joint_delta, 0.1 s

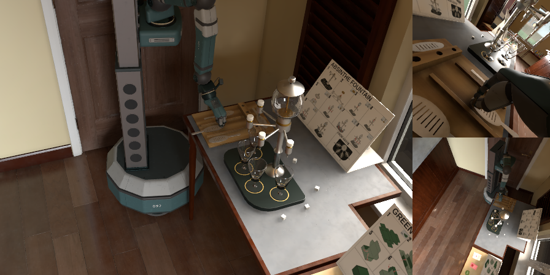R joints 60 60 124 -42 11, 300 -374 23, 11 4 -99, 37 -93 0, 0, tips 21 35 126, 21 53 126, 6 35 76. Torso joints 706. Base. Camera 17 -1964 1415, 10 73 -67, 99 -11 4

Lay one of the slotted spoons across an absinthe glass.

R503500501499498500t506507498i500498498m500500499 B500500500
